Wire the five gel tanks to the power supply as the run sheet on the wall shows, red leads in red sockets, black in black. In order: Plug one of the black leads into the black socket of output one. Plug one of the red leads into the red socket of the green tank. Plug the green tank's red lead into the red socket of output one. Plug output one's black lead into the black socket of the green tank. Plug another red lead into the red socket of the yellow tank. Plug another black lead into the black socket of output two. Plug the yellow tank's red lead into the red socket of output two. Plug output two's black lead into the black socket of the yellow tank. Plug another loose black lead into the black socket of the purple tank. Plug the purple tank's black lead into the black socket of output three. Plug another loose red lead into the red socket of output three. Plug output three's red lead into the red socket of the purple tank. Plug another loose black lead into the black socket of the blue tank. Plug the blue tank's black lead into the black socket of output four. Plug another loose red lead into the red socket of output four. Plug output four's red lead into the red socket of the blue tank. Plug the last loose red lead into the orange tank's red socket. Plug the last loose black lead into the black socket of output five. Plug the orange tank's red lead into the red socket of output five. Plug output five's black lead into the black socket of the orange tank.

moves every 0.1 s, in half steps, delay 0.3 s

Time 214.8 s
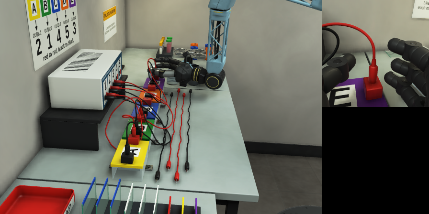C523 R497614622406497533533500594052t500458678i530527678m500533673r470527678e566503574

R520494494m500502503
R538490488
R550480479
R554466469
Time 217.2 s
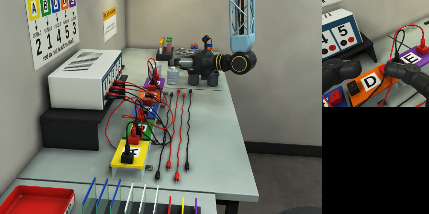C523 R515593566416519550554528579029t500469657i530624657m500522660r470625657e572464544

R508494383464534490500t500504500
R512492379457532486500
R518492378449528481500t500502498i500499501m500496498r500498502
R521494380445522476500t500500499i500500499m500500501r500500501
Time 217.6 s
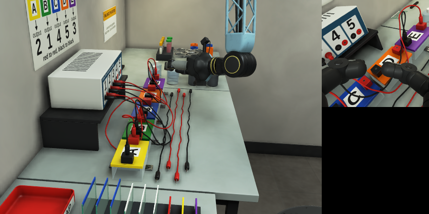C523 R515591543431529566572538558019t500476658i530624657m500518660r470625657e571460531

R521496380439516473500t500501500m500501501
R519500380438510472500i500501499m500502501
R515506383436504471500
R510512387438498472500r500501499e513506571
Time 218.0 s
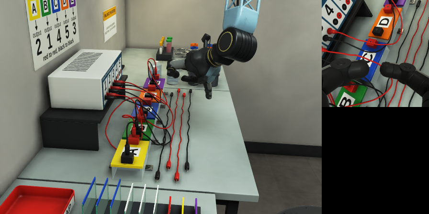C523 R519591517451560563587542527014t500479657i530624658m500516659r470624657e580449527

R505520388442496472500e487534576
R500532392448494471500
R496546399456496473500
R493558407463500473500r500502498e441578520
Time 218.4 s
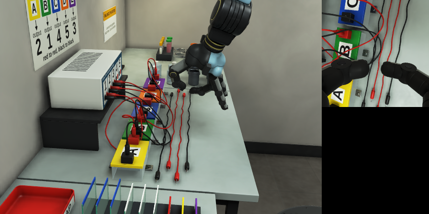C523 R524593490469590531595530505016t500479658i530625656m500518660r470623658e586445536

R493576419471504475500e436586498
R494590436480506479500
R496592465489506484500
R496580484494506491500
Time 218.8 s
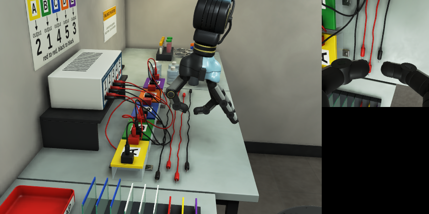C523 R525602467489599500599511500016t500479658i530625657m500518660r470623658e576459545

R499562495496504495500
R499544502
R498522503
R499506502
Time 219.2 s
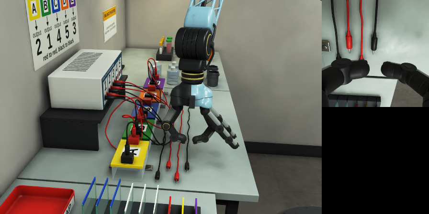C523 R524620456501600491600498495016t500479658i530625657m500518660r470623659e563477543

hold
hold
R501512510
R500526519
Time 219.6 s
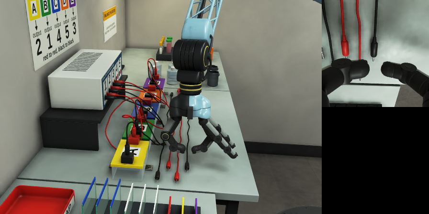C523 R524626456502599490600497494016t500479658i530625657m500518660r470623659e561482543

R500540523
R500546523
R500542516
R500530507
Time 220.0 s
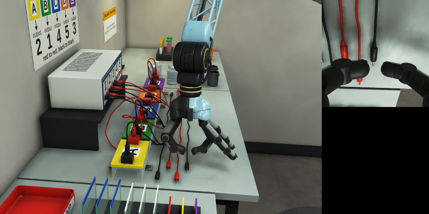C523 R524628458502599490600497494016t500479658i530625657m500518660r470623659e561483544

R503516502500498500500
R509504501
R519500500500500500500
R526500499
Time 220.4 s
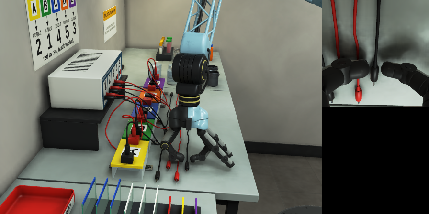C523 R524637461503599490600497494016t500479658i530625657m500518660r470623659e559488544

R529500501
R529500501
R529500501
R526500499
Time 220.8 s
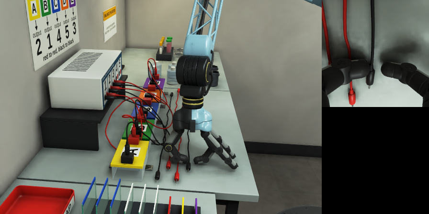C523 R529638461503599490600497495016t500479658i530625657m500518660r470623659e559486544

R508506495
R491512492
R487512494
hold
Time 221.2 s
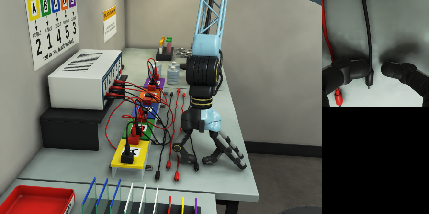C523 R534638462502599490600497495016t500479658i530625657m500518660r470623659e560484543

hold
R498504496500498500500t500500502m500499501r500502498
R494504494500494500500t500503501m500496501
hold
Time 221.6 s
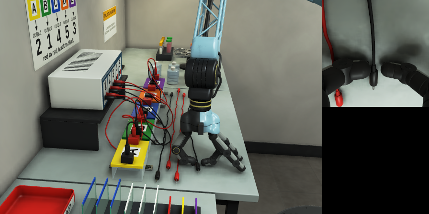C523 R533639460503599490600497495013t500481657i530625657m500518659r470623659e559486542

Rt500503501m500496501
Rt500501499i500499501m500496498r500502498
R500506500t500508495i500494505m500485491r500499500
Rt500514491i500493506m500475483r500496503
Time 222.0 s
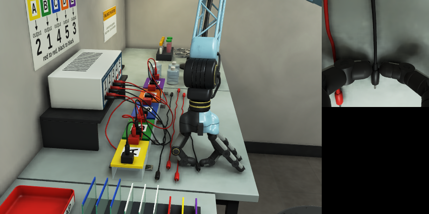C523 R532639460503599490600497497008t500484657i530625657m500515660r470622659e559486542

Rt500516490i500493506m500475483r500493505
Rt500515492i500492506m500478486r500494504
Rt500513493i500492506m500481489r500496503
Rt500512494i500505495m500482489r500505496
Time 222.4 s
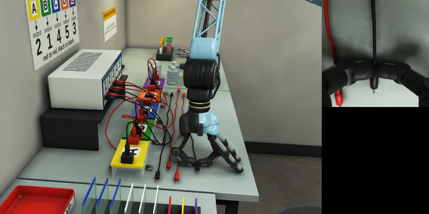C523 R532640460503599490600497497000t500486655i530622659m500509656r470616665e558487542

Ri500509492r500512490
Ri500509492r500513490
Ri500504496r500512489
Ri500500501r500505496
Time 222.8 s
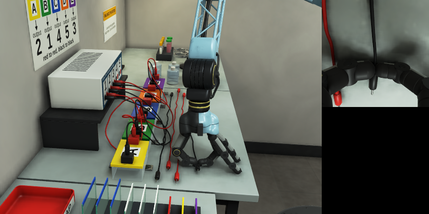C523 R532639460504599490600496498000t500487656i530620661m500509657r470612667e558488542

Ri500498502r500496504
hold
hold
hold
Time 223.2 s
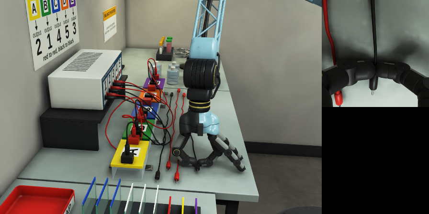C523 R532639460503599490600497497000t500488656i530628654m500509658r470624657e558487542

hold
R499480506499498502500
R497454512501496505500
R495422523506490513500
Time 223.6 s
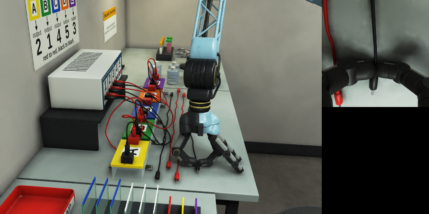C523 R532639460503599490600497497000t500488656i530623658m500509658r470619662e558487542

R494402529509484520500e552406503
R493400535516480524500e557406499
R492410540521478527500e558406481
R486418543527474533500e561404457
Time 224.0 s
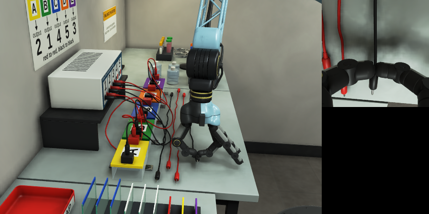C523 R531630462498600491600502501000t500488656i530623658m500509658r470618663e563478543

R477420554535470540500e562406444
R465426561538470542500e554426446
R452440564541474541500e537452455
R439452562540476538500e516478465
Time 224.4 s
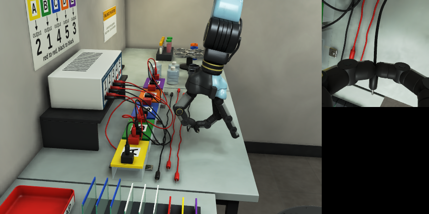C523 R528608473474596506594524524000t500488656i530623658m500509658r470618663e580451536

R432462562538476537500
R430470565538476537500
R430476565538474537500
R436482564538472537500
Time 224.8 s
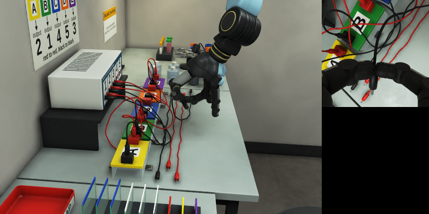C523 R516595486445580523577539551000t500488656i530623658m500509658r470618663e585445530

R445488565540468538500
R450494563543466540500
R454502564545468541500
R459514560545474541500
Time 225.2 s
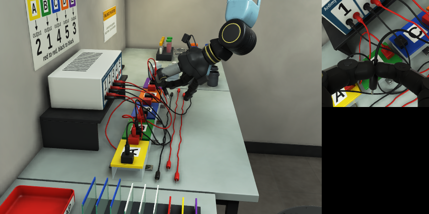C523 R502590499424559528557539573000t500488656i530623658m500509658r470618663e582448530

R463526557548482541500
R467544548545490537500e418620476
R474564536537496532500e420624440
R482568522526500523500e434612427
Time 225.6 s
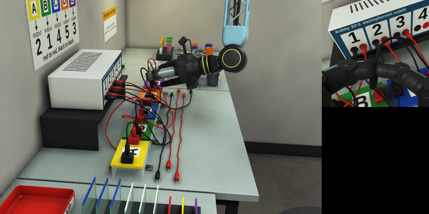C523 R492588512406526521527524593000t500488656i530623658m500509658r470618663e571461533

R492558509515500514500e456586453
R500540504506502506500e476556481
R502520504
R500506500
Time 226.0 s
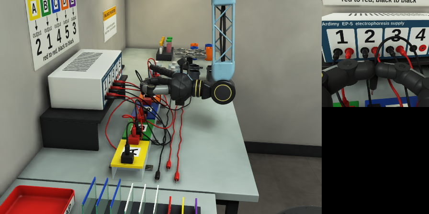C523 R486599519402500519519502598000t500488656i530623658m500509658r470618663e556484524

hold
hold
R502502501
R503506499
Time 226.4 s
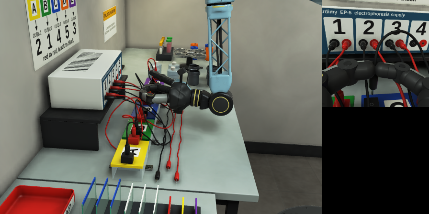C523 R486604520402496519520500598000t500488656i530623658m500509658r470618663e553491521

R505510499
R505510499
R507510500
R507510500
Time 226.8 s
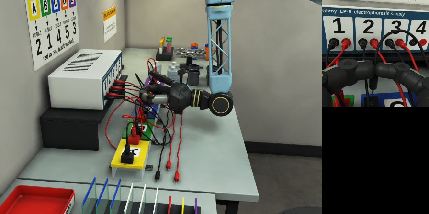C523 R486605520402496520520500598000t500488656i530623658m500509658r470618663e553492521

R503510499
R497508501
R495508501
R495508501
